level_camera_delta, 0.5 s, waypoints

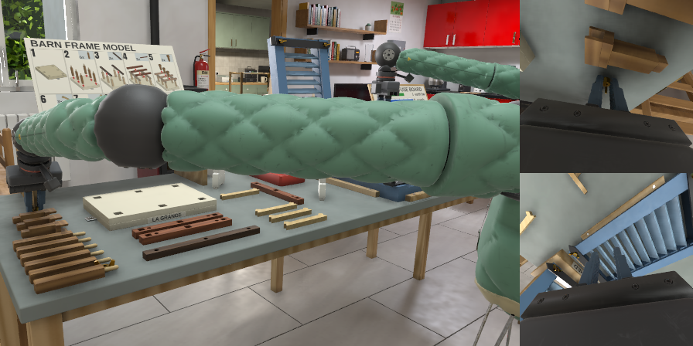R 440 152 1580, 0 100 0, 29 0 -96, 27. L -543 348 1036, -25 91 34, -80 0 -60, 13. Base. Camera 364, 1 23 97, 100 -3 0

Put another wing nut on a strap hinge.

R500500500500496500500 L514450481500500500487 B500500500
